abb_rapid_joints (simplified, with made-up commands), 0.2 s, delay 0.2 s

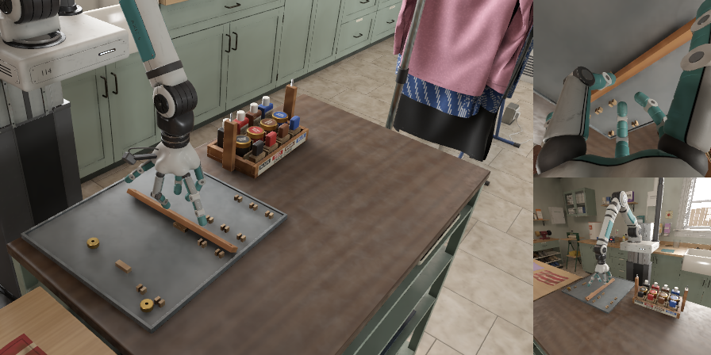R joints 3 40 109 0 31 -93, 556 -28 954, -1 0 -100, 1 100 0, 42, tips 0 -29 146, 113 -36 129, 17 23 146, -17 23 146, -112 -37 129. Torso joints 822. Base. Camera 1215 -725 1683, -43 70 -57, 82 57 9
MoveAbsJ [3.3,40.1,109.2,0.2,31.1,-92.9], v10, fine, tool0;
g_MoveTo 42.0;
Set_thumb [0.0,-29.0,146.4];
Set_index [112.9,-36.4,128.9];
Set_middle [17.1,23.5,146.4];
Set_ring [-16.8,23.4,146.1];
Set_little [-112.3,-36.5,129.0];
Set_torso [821.9];
Set_base [0.0,0.0,0.0];

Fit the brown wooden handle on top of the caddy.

MoveAbsJ [3.3,42.4,108.7,-0.3,28.9,-92.5], v50, fine, tool0;
Set_thumb [0.0,-28.5,146.4];
Set_index [112.8,-36.3,129.0];
Set_middle [16.6,23.3,146.4];
Set_ring [-16.8,23.5,146.1];
Set_little [-112.4,-36.6,128.9];
